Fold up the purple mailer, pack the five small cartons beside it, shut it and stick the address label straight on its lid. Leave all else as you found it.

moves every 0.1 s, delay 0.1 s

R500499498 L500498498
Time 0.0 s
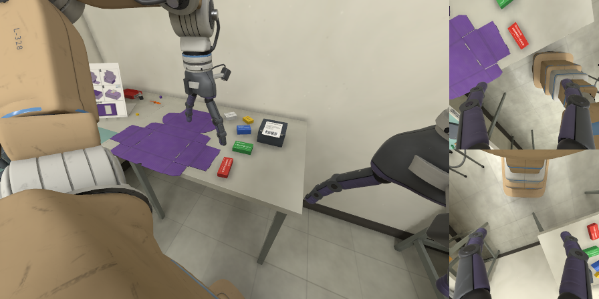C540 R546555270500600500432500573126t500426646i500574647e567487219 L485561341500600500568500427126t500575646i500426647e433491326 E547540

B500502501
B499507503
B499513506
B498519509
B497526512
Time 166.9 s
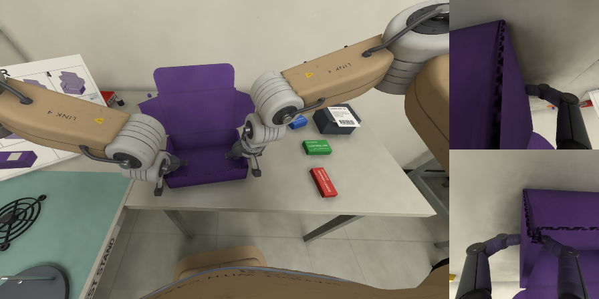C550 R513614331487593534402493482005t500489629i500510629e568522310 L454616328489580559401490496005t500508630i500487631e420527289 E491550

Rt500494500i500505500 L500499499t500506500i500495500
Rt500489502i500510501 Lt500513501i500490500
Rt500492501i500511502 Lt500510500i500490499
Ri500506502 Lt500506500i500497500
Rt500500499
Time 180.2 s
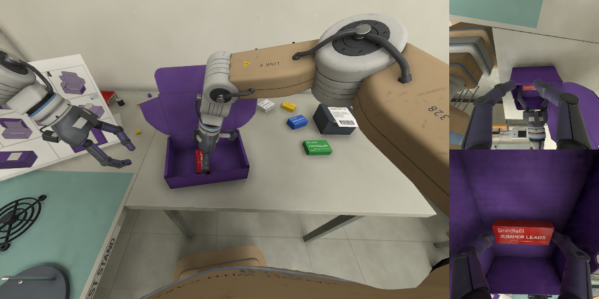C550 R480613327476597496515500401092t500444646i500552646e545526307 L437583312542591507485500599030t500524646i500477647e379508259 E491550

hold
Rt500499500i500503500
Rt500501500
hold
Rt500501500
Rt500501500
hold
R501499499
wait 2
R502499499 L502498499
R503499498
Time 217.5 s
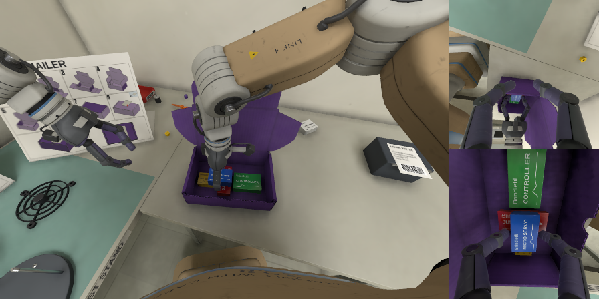C550 R496606310500600500491500400051t500466646i500533646e545511303 L437583312542591507485500599030t500524646i500477647e379508259 E491550

hold
hold
hold
R501480499
R503462499
R513458498501503501500
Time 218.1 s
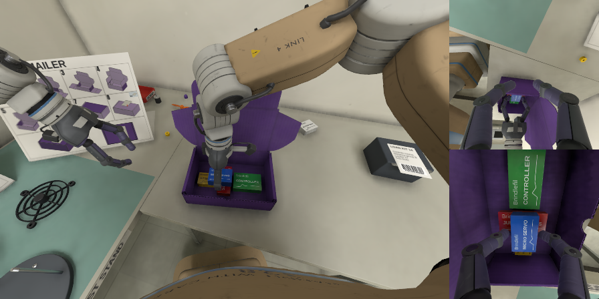C550 R496603310500600500491500400051t500466646i500533646e546509302 L437583312542591507485500599030t500524646i500477647e379507259 E491550

R526467496501506501500
R540481495501508502500
R550493494501510502500t500494500i500507500
R553498493500512502500t500485500i500515500e553497501
R554498492501512502500
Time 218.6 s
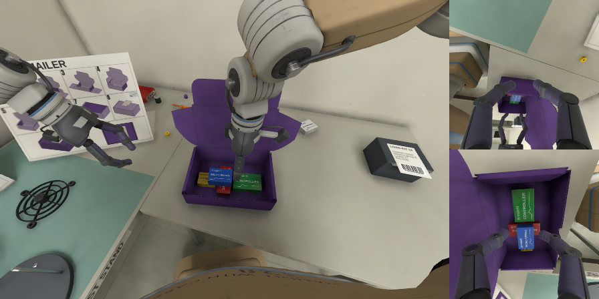C550 R515589308497600503477502403058t500462646i500537646e571500301 L437583312542591507485500599030t500524646i500477647e379508259 E491550

R554498492501512502500
R555498492501512501500
R555499492501512501500
R554499494501512502500
R552499501501513502500e553511475
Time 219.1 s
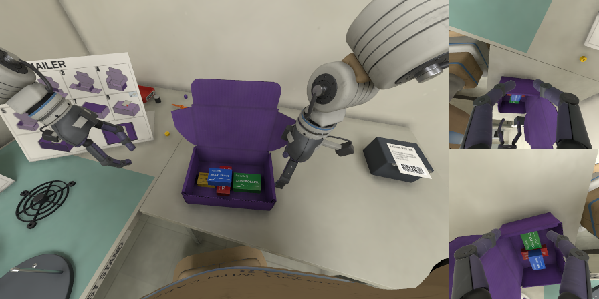C550 R543589305493599507456503410080t500451646i500548646e602503294 L437583312542591507485500599030t500524646i500477647e378508259 E491550

R548499510501513502500
R537499526501513502500
R528500540501513501500e512508494
R524500548502512501500e502502499
R522499548503512501500e498502503
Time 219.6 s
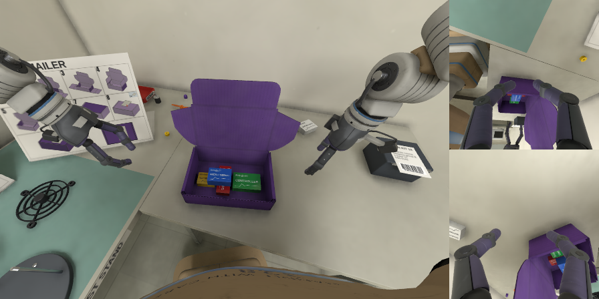C550 R563589318490599511436502423080t500451646i500548646e617509286 L437583312542591507485500599030t500524646i500477647e378508259 E491550

R522499548503512501500e496503506
R523499549503513502500e493506510
R523500549503513502500e491508513
R522500549503512501500
R522499548503512501500
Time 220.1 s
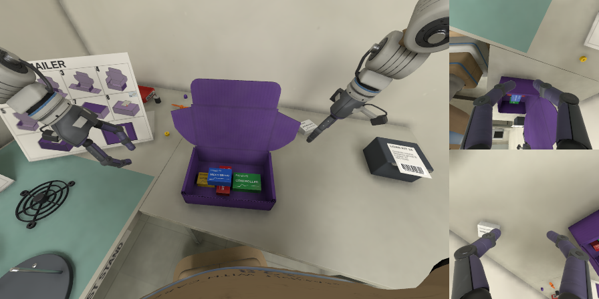C550 R576589344489598516420501440080t500451646i500548646e613511290 L437583312542591507485500599030t500524646i500477647e378508259 E491550

R521499547503512502500
R520499545503511502500
R518499540503510501500
R510498524503506500500
hold
